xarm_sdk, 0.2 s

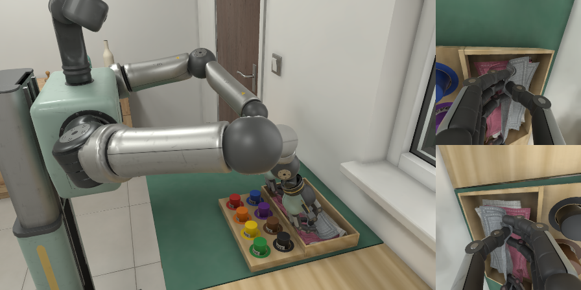R 621 -222 62, 40 0 -92, -92 0 -40, 0, tips 0 -5 143, 23 0 143, 0 12 148, -23 2 144. L 633 -40 58, 41 0 -91, 91 -1 41, 0, tips 0 4 142, 23 -7 144, 0 -13 147, -23 -3 144. Base. Camera 175 -890 721, 23 86 -46, 96 -27 -2
right.set_servo_cartesian([621.2, -221.6, 62.0, -156.3, -0.2, -90.1])
right.set_gripper_position(0)
right.move_thumb(0.0, -5.2, 143.0)
right.move_index(23.0, -0.3, 142.9)
right.move_middle(0.0, 12.4, 147.6)
right.move_ring(-23.0, 2.2, 143.7)
left.set_servo_cartesian([633.5, -40.0, 58.4, 155.7, -0.1, 89.5])
left.set_gripper_position(0)
left.move_thumb(0.0, 3.9, 142.5)
left.move_index(23.0, -6.7, 143.8)
left.move_middle(0.0, -12.6, 147.1)
left.move_ring(-23.0, -2.6, 144.0)
base.move(0.0, 0.0, 0.0)

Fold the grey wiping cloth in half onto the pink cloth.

right.set_servo_cartesian([624.2, -221.4, 66.9, -156.3, -0.2, -90.1])
right.move_thumb(0.0, 5.8, 137.0)
right.move_index(23.0, -0.2, 142.9)
right.move_middle(0.0, -0.6, 143.1)
right.move_ring(-23.0, 0.9, 143.1)
left.set_servo_cartesian([638.6, -40.0, 65.4, 155.7, -0.1, 89.6])
left.move_thumb(0.0, -5.9, 137.3)
left.move_index(23.0, -6.1, 143.8)
left.move_middle(0.0, -1.5, 143.5)
left.move_ring(-23.0, -1.2, 143.2)
base.move(0.0, 0.2, 0.0)
